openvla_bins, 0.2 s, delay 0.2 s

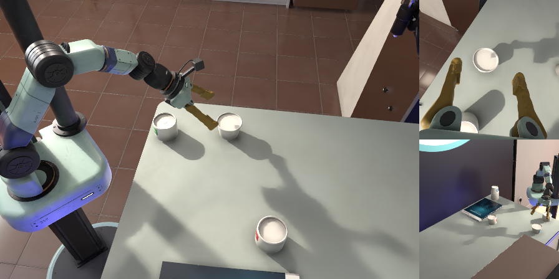R 2 -81 915, 72 40 56, 8 76 -65, 100. Camera 756, 0 -64 -77

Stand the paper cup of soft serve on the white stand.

129 128 129 128 128 128 255
